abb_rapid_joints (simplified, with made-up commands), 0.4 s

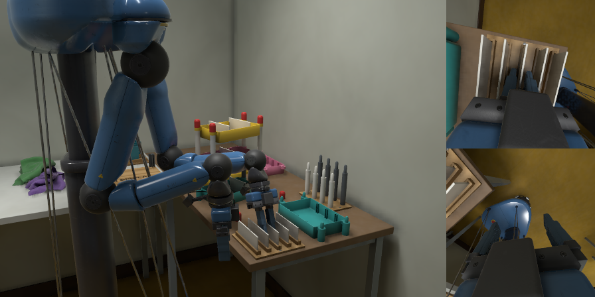R joints 10 -29 139 0 -106 0, 263 -248 97, 7 -1 -100, -17 -99 0, 94. L joints -32 5 97 16 -84 -42, 432 -77 47, 11 -40 -91, -97 -26 0, 20. Torso joints 697. Base. Camera 109 -1200 636, 15 95 -27, 99 -16 -1
T_ROB_R: MoveAbsJ [10.2,-28.5,138.8,0.1,-106.2,-0.4], v10, fine, tool0;
T_ROB_R: g_MoveTo 94.0;
T_ROB_L: MoveAbsJ [-31.9,4.9,96.8,16.3,-83.9,-42.3], v10, fine, tool0;
T_ROB_L: g_MoveTo 19.9;
Set_torso [696.8];
Set_base [0.0,0.0,0.0];

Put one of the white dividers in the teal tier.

T_ROB_L: MoveAbsJ [-31.9,4.9,97.0,16.3,-84.0,-42.2], v10, fine, tool0;
T_ROB_L: g_MoveTo 0.0;
